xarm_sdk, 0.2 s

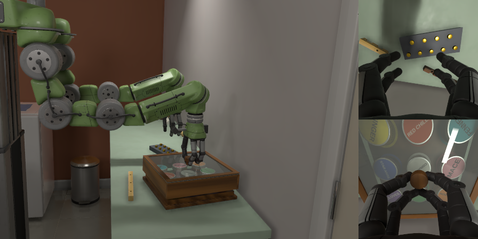R 595 -183 111, 1 1 -100, -19 98 1, 18, tips 19 -16 145, 18 18 145, -18 5 146, -18 -4 146. L 584 199 128, 0 0 -100, -19 98 1, 67, tips 19 41 147, 18 -41 147, -18 -41 147, -18 41 147. Base. Camera 292 -1314 515, 21 96 -21, 98 -20 4
right.set_servo_cartesian([595.2, -183.1, 111.5, 179.4, 0.8, -169.2])
right.set_gripper_position(120)
right.move_thumb(18.8, -15.7, 145.1)
right.move_index(18.4, 18.0, 145.4)
right.move_middle(-18.4, 5.4, 145.6)
right.move_ring(-18.4, -3.9, 145.7)
left.set_servo_cartesian([583.6, 198.6, 127.9, 179.7, -0.1, -168.8])
left.set_gripper_position(450)
left.move_thumb(18.6, 41.4, 146.8)
left.move_index(18.4, -41.4, 146.9)
left.move_middle(-18.4, -41.2, 146.5)
left.move_ring(-18.4, 41.1, 146.6)
base.move(0.0, 0.0, 0.0)

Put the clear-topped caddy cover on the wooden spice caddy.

right.set_servo_cartesian([595.3, -182.3, 106.7, 179.4, 0.7, -169.7])
right.set_gripper_position(21)
right.move_thumb(18.7, 8.3, 133.0)
right.move_index(19.4, -18.9, 124.4)
right.move_middle(-18.4, -29.9, 120.2)
right.move_ring(-18.4, 32.1, 119.5)
left.set_servo_cartesian([583.6, 198.6, 128.0, 179.7, -0.1, -168.8])
left.move_thumb(18.6, 41.5, 146.8)
left.move_index(18.4, -41.7, 147.0)
left.move_middle(-18.4, -41.8, 147.1)
left.move_ring(-18.4, 41.7, 146.6)
